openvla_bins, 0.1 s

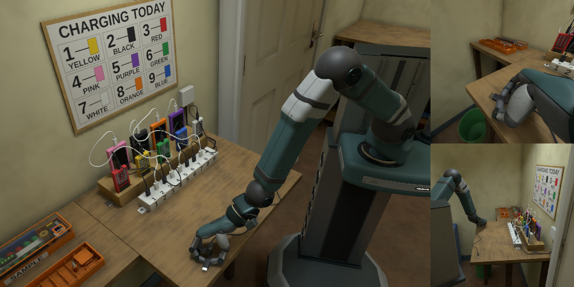R -23 320 840, -13 99 2, -97 -13 18, 4, tips 18 32 107, 18 57 108, 6 44 69. Base. Camera 749, 0 -81 -59

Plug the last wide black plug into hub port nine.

128 126 126 128 128 128 0 128 128 128 128 128 128 128 128 128 128 128 128
